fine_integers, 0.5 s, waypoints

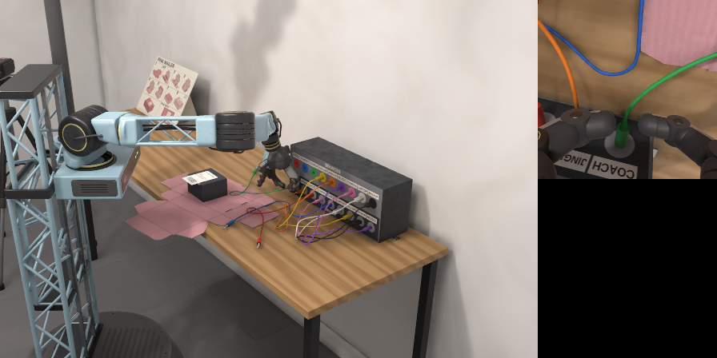R 704 293 44, 29 5 -95, -65 74 -16, 21, tips 0 -23 158, 30 125 157, 0 21 160, -30 124 157. Base. Camera 611 -1929 1112, 1 91 -42, 100 -1 0
70411,29253,4362,-10278,26494,-819,2080,0,-2318,15774,3034,12450,15722,0,2092,16017,-3035,12434,15690,0,0,0

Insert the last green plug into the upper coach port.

67683,29186,7769,-10282,26501,-817,2033,0,-2363,15777,3034,12488,15696,0,2060,16001,-3034,12459,15667,-3,1,0
